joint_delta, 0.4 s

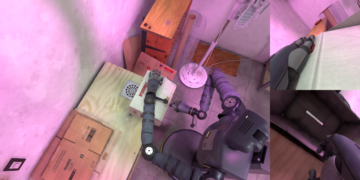R joints 42 56 -117 134 -55 -93 111, 363 -187 794, 64 1 -76, 76 2 64, 25, tips 16 19 106, 17 75 108, 6 44 75, -10 40 66, -22 39 60. L joints 80 2 -91 70 101 -23 -21, 549 -246 937, 9 -45 -89, -21 87 -45, 29, tips 55 -104 74, 26 -144 97, 5 -153 102, -18 -145 97, -39 -123 85. Torso joints 649. Base. Camera 438 310 2161, 17 -34 -93, -89 -45 0

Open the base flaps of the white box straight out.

R505504502496506510506499t500500500i500500500m501500500r500500500l500500500 L485493493485495501482502t501503504i500500500m500500500r500500500l500503503 T499 B500500500
